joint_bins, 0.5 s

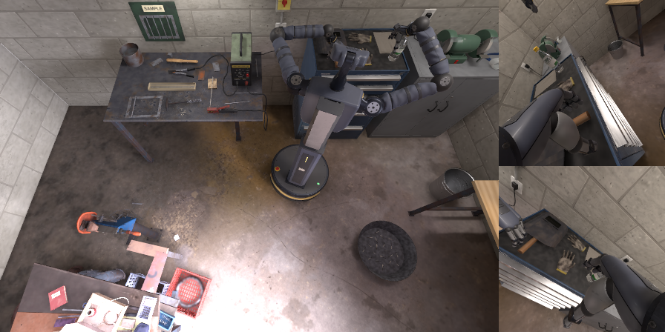R joints 138 55 -99 101 -74 82 -152, 492 -230 1273, 0 0 -100, 94 34 0, 96, tips 15 -12 123, 21 106 124, 4 106 125, -13 107 122, -28 104 102. L joints 111 43 -98 110 106 -54 1, 483 58 1085, 0 0 -100, -41 91 0, 78, tips 15 -1 125, 21 -93 125, 4 -94 125, -12 -94 121, -28 -95 107. Torso joints 680. Base. Camera -987 77 2280, 38 17 -91, 38 -93 -1

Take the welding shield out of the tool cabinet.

129 128 128 129 128 128 129 255 128 128 128 128 128 128 128 128 128 128 128 128 128 128 128 129 129 128 130 128 128 129 207 128 128 128 128 128 128 128 128 128 128 128 128 128 128 128 128 198 126 115
